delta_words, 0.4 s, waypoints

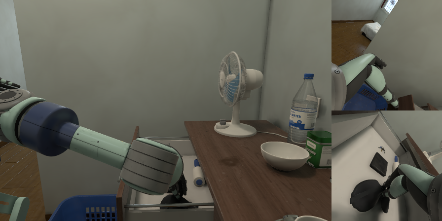R 47 535 788, 30 95 -1, 22 -6 97, 0, tips 14 36 125, 23 50 126, 4 52 127, -13 47 122. L -693 144 1041, 88 35 31, 41 -25 -88, 96, tips 15 12 123, 21 -106 124, 4 -106 125, -13 -107 122. Camera 593, 0 24 97, 100 0 0

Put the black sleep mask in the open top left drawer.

R down 14 tipaway 0t503520493i497489495m500494497r500501500 L right 0 tipaway 0
